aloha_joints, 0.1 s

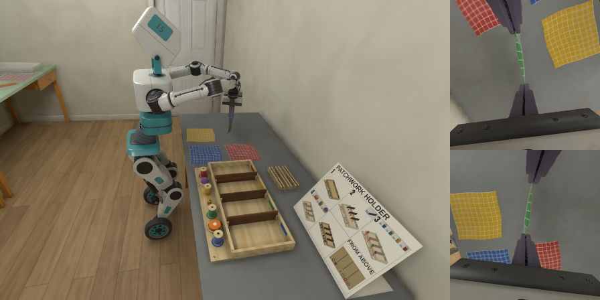R joints 111 18 -113 77 114 -79 -15, 529 -95 132, 1 0 -100, 93 -38 0, 2. L joints 104 2 -109 49 112 -86 -69, 584 43 131, 0 0 -100, -93 38 0, 2. Torso joints 321. Base. Camera 6 -1448 803, 29 79 -53, 95 -30 7
[1.815, 0.042, -1.895, 0.847, 1.963, -1.506, -1.204, 0.01, 1.946, 0.313, -1.979, 1.340, 1.986, -1.387, -0.269, 0.02, 0.321, 0.000, 0.000, 0.000]

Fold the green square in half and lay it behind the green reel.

[1.822, 0.040, -1.876, 0.852, 1.955, -1.523, -1.315, 0.00, 2.002, 0.327, -2.008, 1.433, 2.019, -1.361, -0.094, 0.04, 0.321, 0.000, 0.000, 0.000]
